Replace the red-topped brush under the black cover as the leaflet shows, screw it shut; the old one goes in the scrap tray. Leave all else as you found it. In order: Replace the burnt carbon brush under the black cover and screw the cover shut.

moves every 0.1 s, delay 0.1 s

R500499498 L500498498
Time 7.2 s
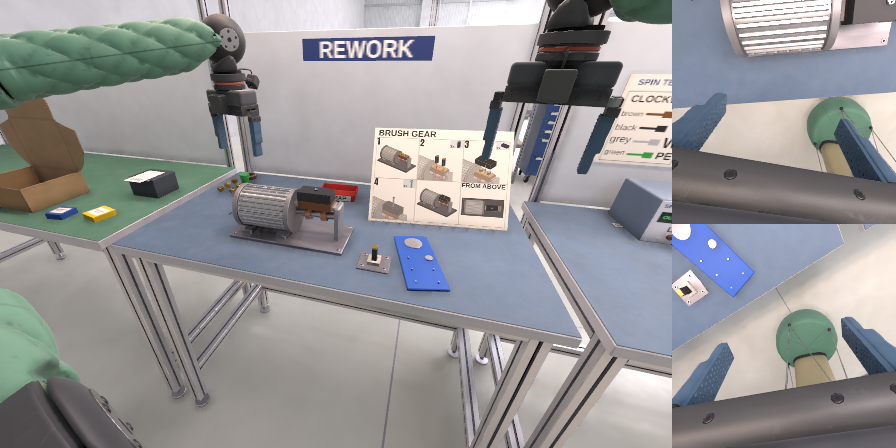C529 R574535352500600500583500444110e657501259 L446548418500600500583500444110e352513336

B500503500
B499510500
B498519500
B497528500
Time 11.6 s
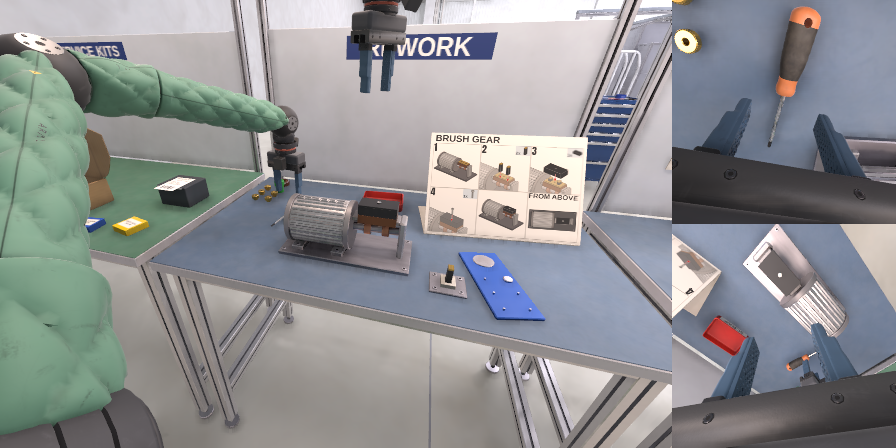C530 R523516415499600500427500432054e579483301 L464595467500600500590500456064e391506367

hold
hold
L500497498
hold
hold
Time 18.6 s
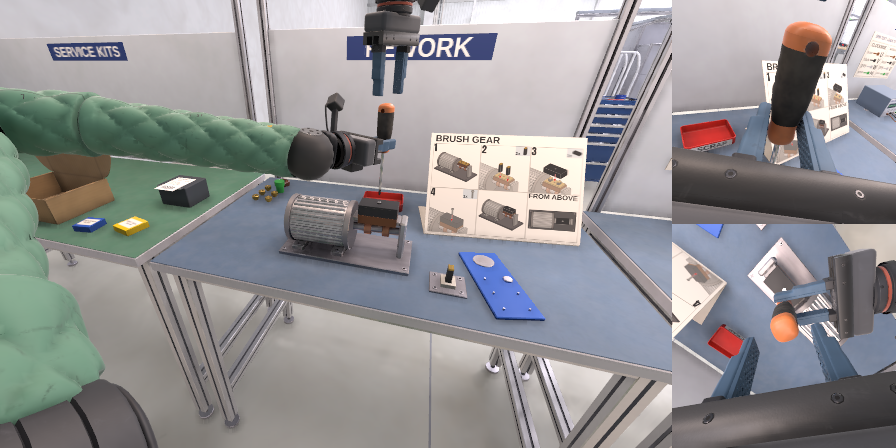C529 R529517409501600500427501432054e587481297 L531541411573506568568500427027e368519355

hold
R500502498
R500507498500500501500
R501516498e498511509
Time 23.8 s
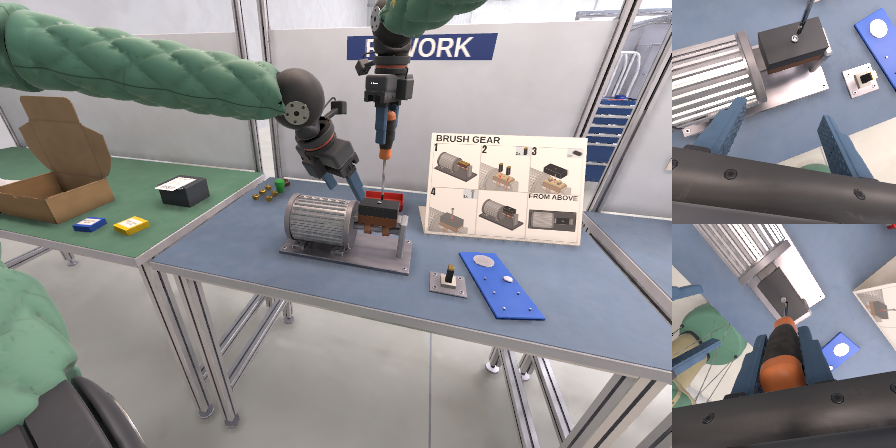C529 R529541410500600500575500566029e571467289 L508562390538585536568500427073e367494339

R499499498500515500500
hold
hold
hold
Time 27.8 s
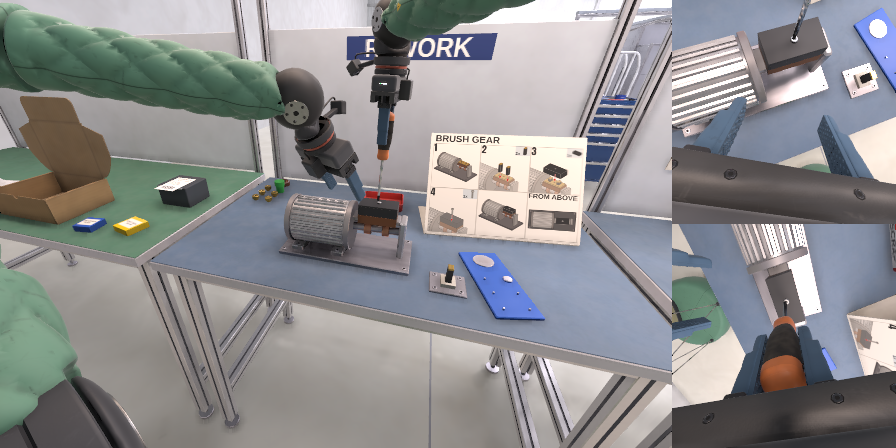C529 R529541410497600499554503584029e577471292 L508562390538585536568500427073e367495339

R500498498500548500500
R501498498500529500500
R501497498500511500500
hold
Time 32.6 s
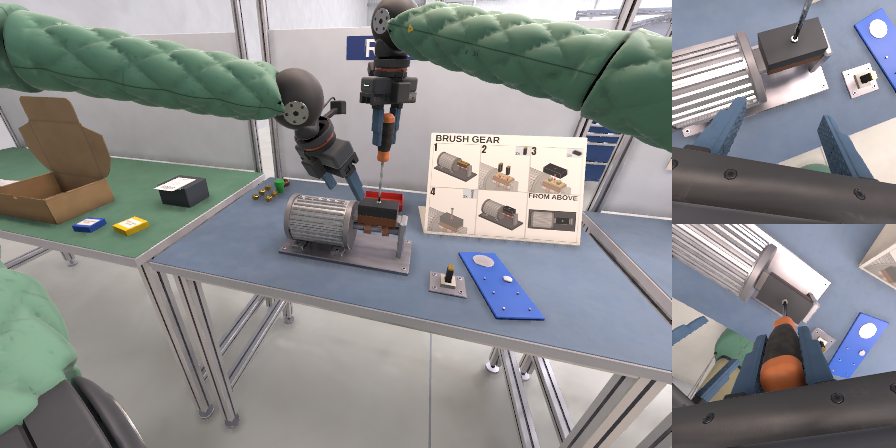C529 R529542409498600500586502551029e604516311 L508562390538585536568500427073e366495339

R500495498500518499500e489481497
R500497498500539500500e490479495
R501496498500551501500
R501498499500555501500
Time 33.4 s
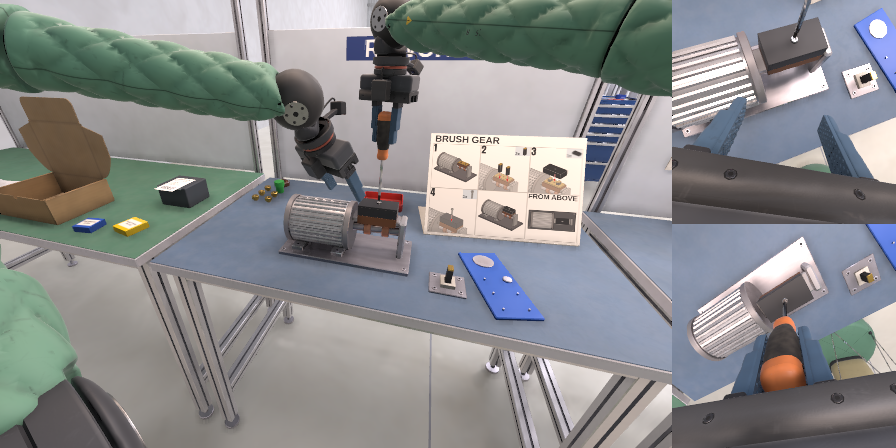C529 R529541410499600501569501428029e601502305 L508562390539585536568500427073e366495339

R501497498500558500500
R500498498500557500500
R500498498500554500500e486490500
R501499498500551500500
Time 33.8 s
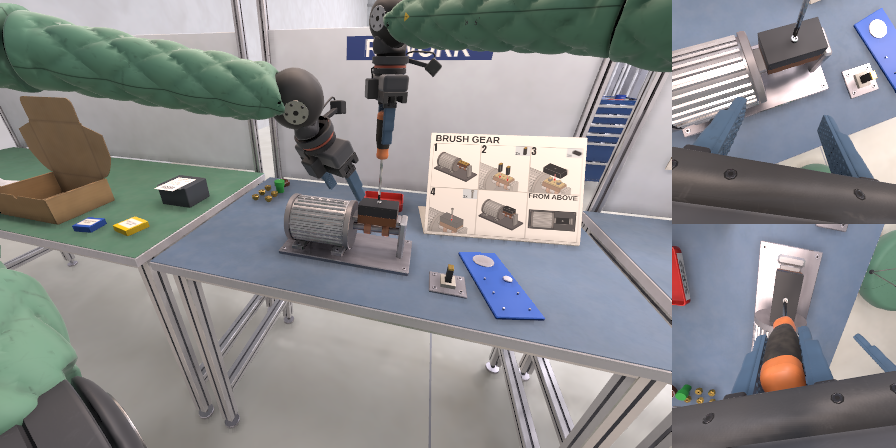C529 R529541410501600501491501400029e598494303 L508562390538585536568500427073e366495339

R501498498501549500500e490498502
R501498498501552500500
R501498498500555500500
R500497498500557500500
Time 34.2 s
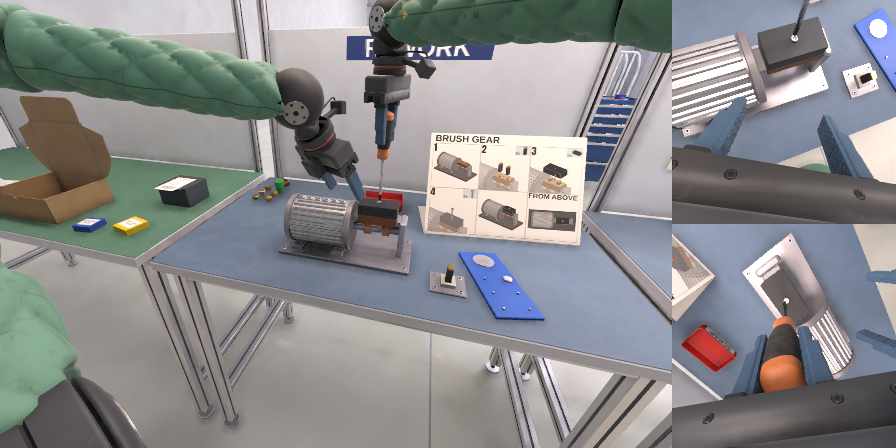C529 R529541410501600501431501428029e596491301 L508562390538585536568500427073e366495339

R500498498500556500500e481490500
R500498498501558500500
R500498498501558500500
R500498498500559500500
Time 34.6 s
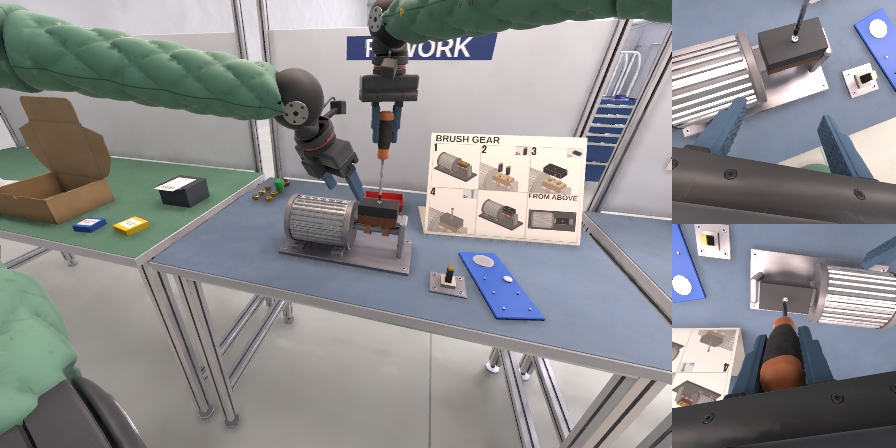C529 R529541410501600500401501516029e590482297 L508562390539585536568500427073e367495339

R501498498500560500500e476490500
R501498498500559500500
R500497498500559500500
R500498498500561500500e473492500
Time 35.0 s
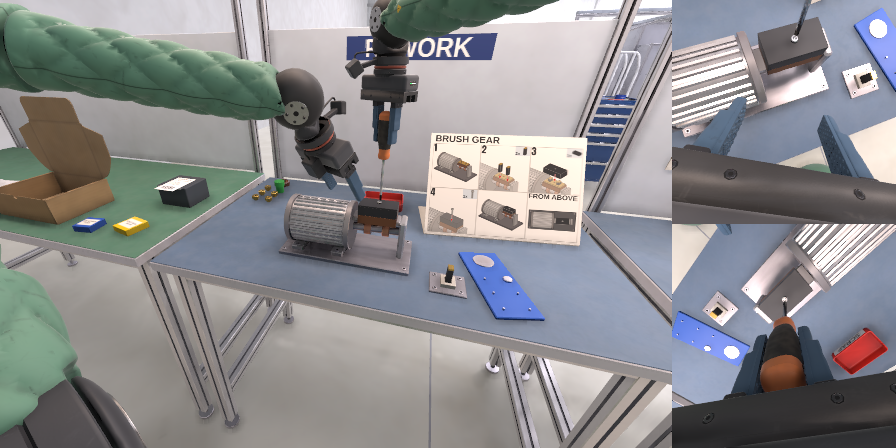C529 R529541410500600499451501587029e582475294 L508562390538585536568500427073e367495339

R500498498500559500500
R500497498500557500500
R500498498500553500500
R501498498500549500500
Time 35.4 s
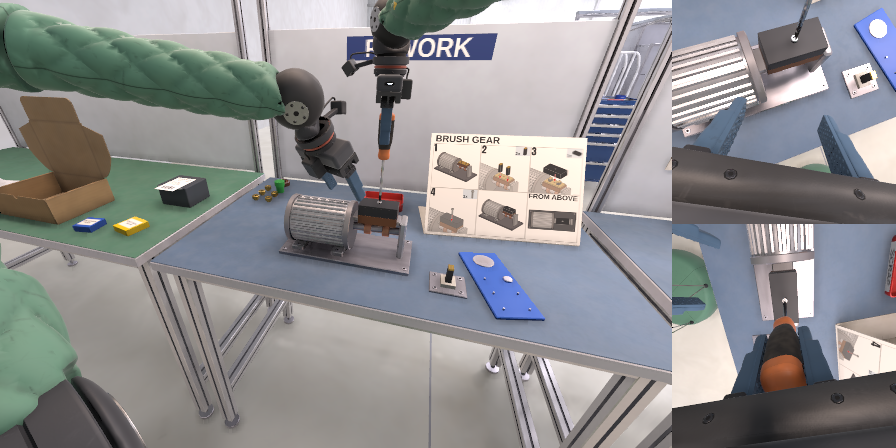C529 R529541410499600499524501597029e575470291 L508562390538585536568500427073e367495339

R501498498500547500500e491505506
R501498498500547500500e496508508
R501499499500538500500e497509508
R500498498500518500500
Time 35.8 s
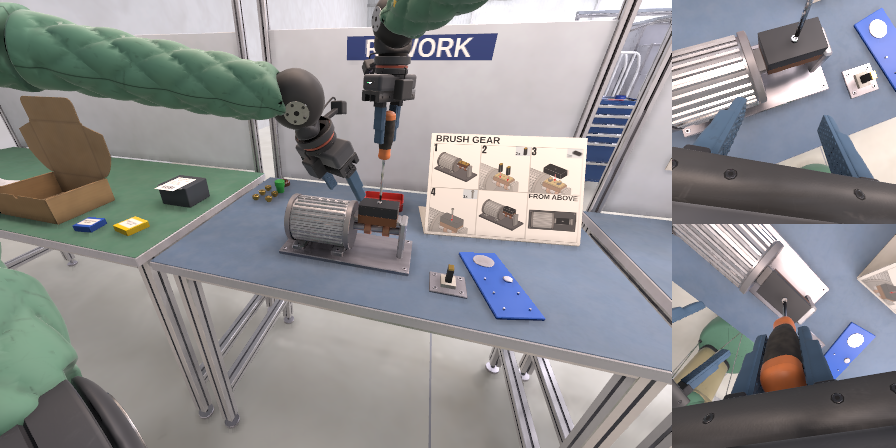C529 R529541410499600500584501554029e570468290 L508562390538585536568500427073e367494339

R500498498
hold
hold
R500499498501500500500
hold
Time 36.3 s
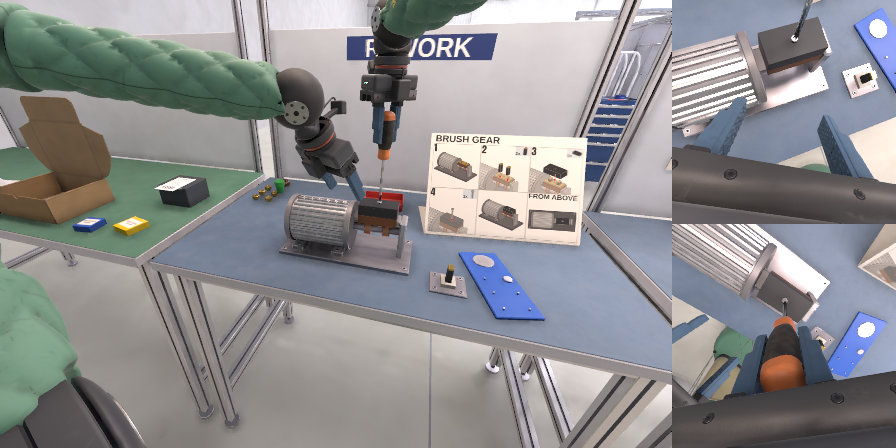C529 R529541410499600500586501551029e571467289 L508562390539585536568500427073e367495339

R500500498
R500501498
R500502498
R500501498501496500500
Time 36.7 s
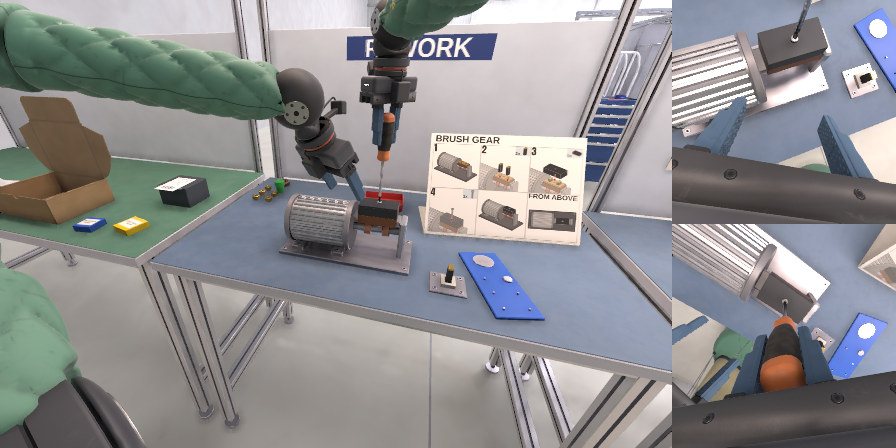C529 R529542410499600500586501551029e571467289 L508562390538585536568500427073e367495339

R500501498500475500500
R500501499500453500500
R501501499500442501500
R501501499500440501500
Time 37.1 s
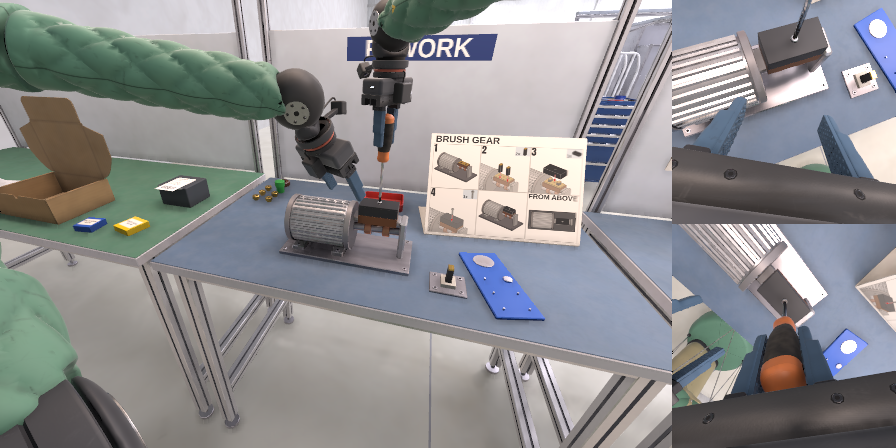C529 R529542410500600500562500578029e575470291 L508562390539585536568500427073e367495339

R501501498500440501500
R500501498500439501500e517526517
R500501498500440501500
R500501498500440501500
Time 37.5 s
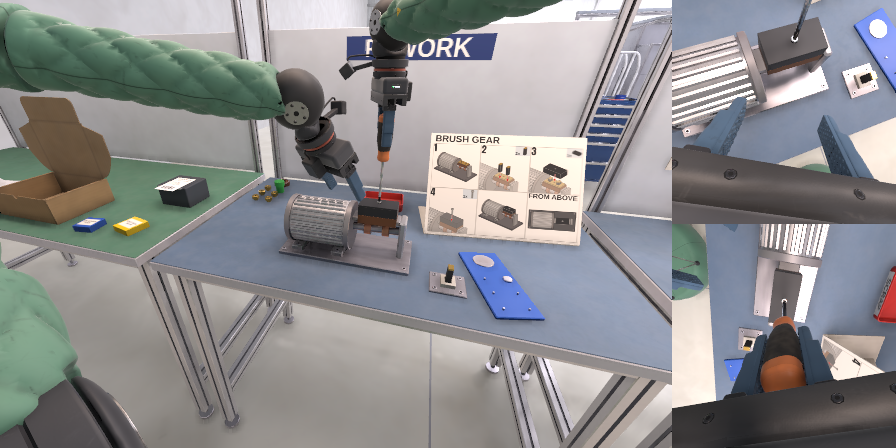C529 R529542410500600499468501595029e586479296 L508562390538585536568500427073e367495339

R500501498500439501500
R501501498499440501500
R501501498499440501500e508526515
R501501498499443501500
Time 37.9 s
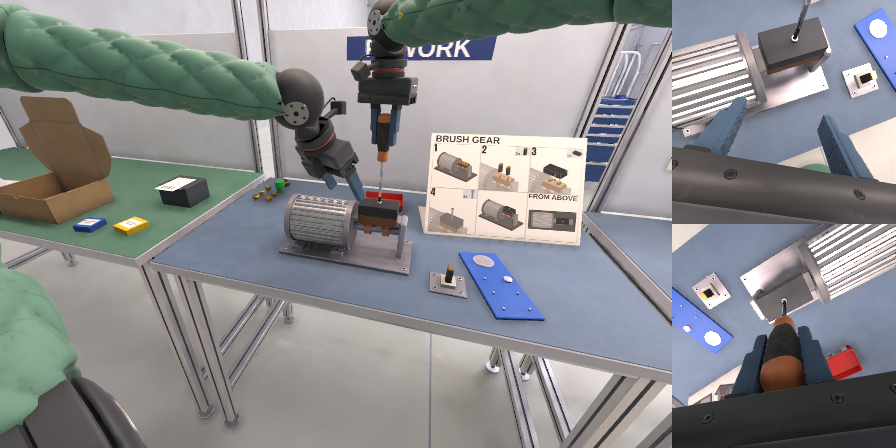C529 R529542410501600499406501533029e593487300 L508562390538585536568500427073e367495339

R500501497500443500500
R501500498500443500500
R501500498499443500500e503523513
R502500499499442500500
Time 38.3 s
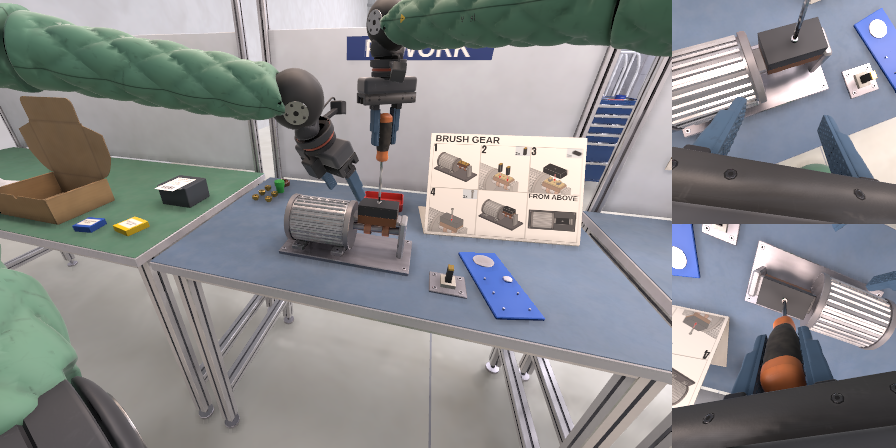C529 R529542410501600500412501452029e598494303 L508562390539585536568500427073e367495339

R501500498499442500500
R501500498500442500500
R501500498500443500500e500520511
R501500499500443500500
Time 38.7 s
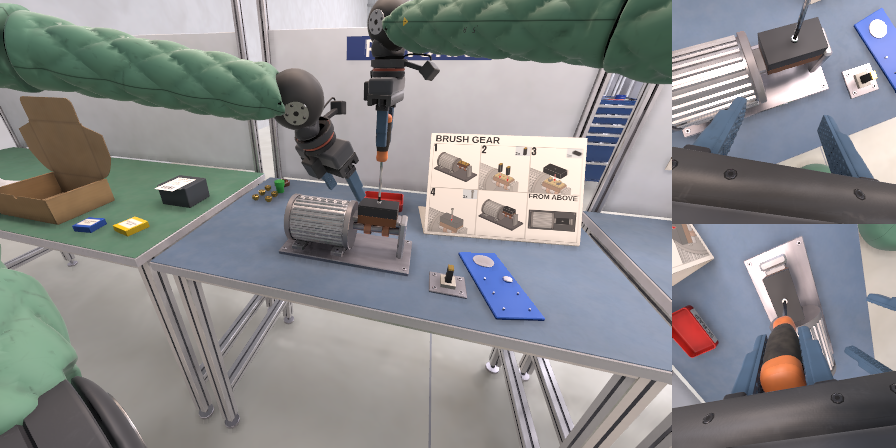C529 R529542409501600501480501402029e601501305 L508562390538585536568500427073e367495339

R501500499500443500500
R500500499500443500500
R500500498500443500500e498518509
R500500498500444500500
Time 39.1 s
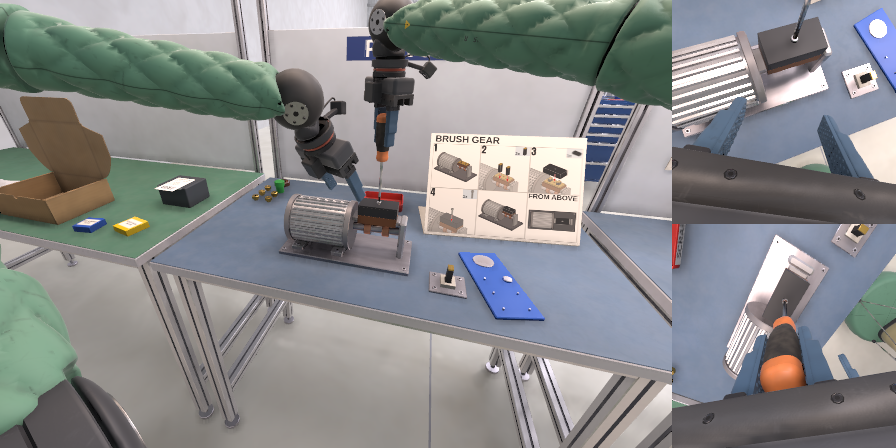C529 R529542410501600501561500421029e603507308 L508562390538585536568500427073e366495339

R500500498500445500500
R500500498500445500500
R500500498500446501500
R501500499500445501500e495515508
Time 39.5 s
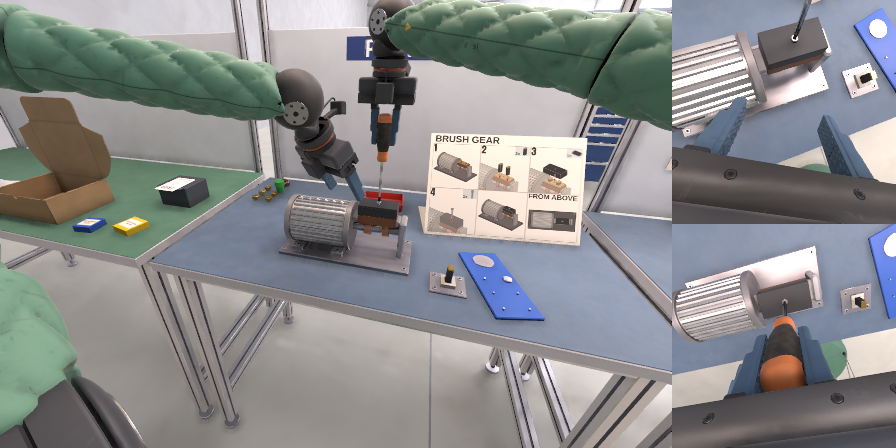C529 R528542409500600501600500490029e604513310 L508562390539585536568500427073e366495339

R500500498500447500500
R500499498500463500500
R500497498500485500500
R500495498
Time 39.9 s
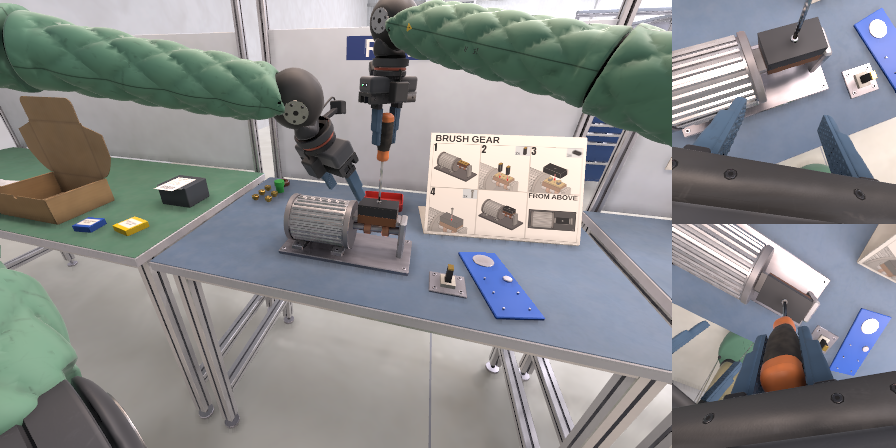C529 R529541410499600500586501550029e604515310 L508562390538585536568500427073e366495339

R500493498500501500500
R500495498500519500500e491484497
R500497498501540500500e490478495
R501496498501552500500
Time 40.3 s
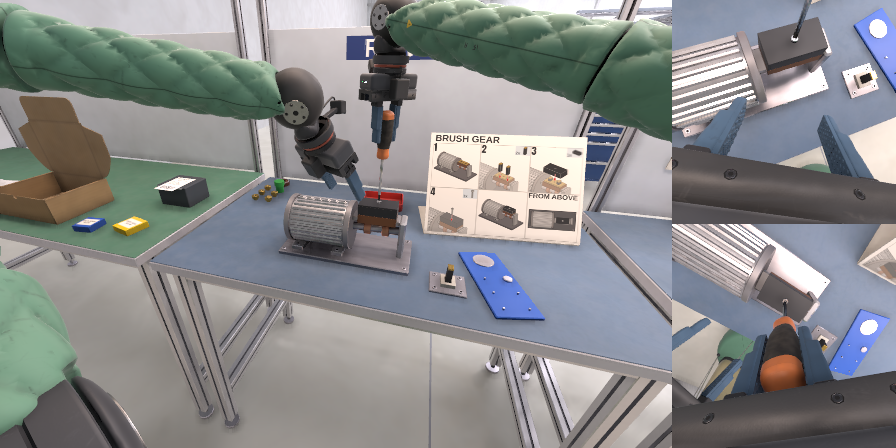C529 R528541409499600500594501533029e603508308 L508562390538585536568500427073e366495339

R501498498500556500500
R501498499500557500500e489490500
R500498499501557500500
R500498498501556501500
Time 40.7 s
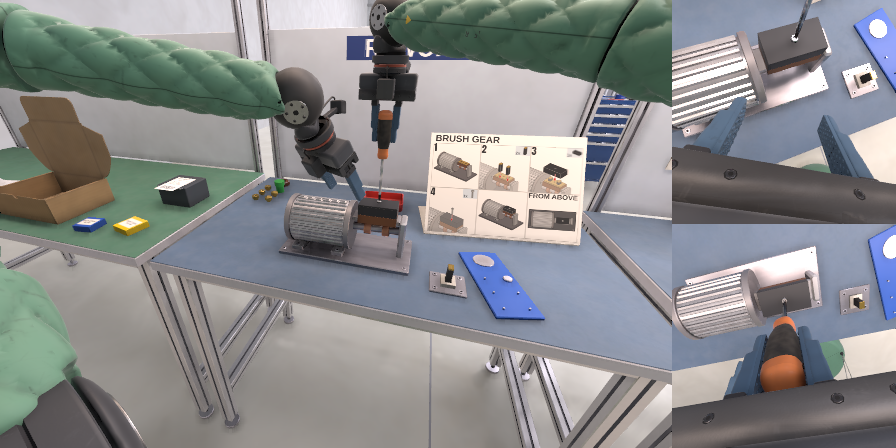C529 R528540410500600501588500453029e601502306 L508562390538585536568500427073e366495339

R501498498500557501500e488491500
R501497498500557500500
R500498498500557500500
R500498498501556500500
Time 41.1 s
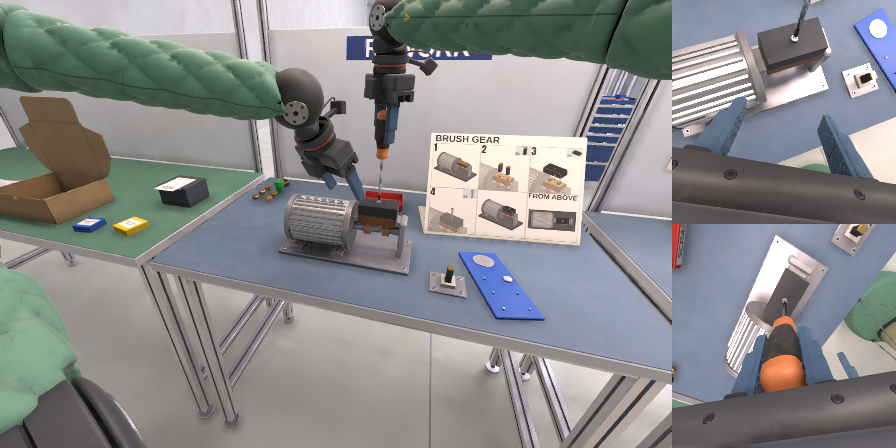C529 R529540410501600501523501403029e599496303 L508562390538585536568500427073e366495339

R501498498500553500500e486491500
R500498498500550500500e487496502
R500498498500551500500
R501498498501554500500
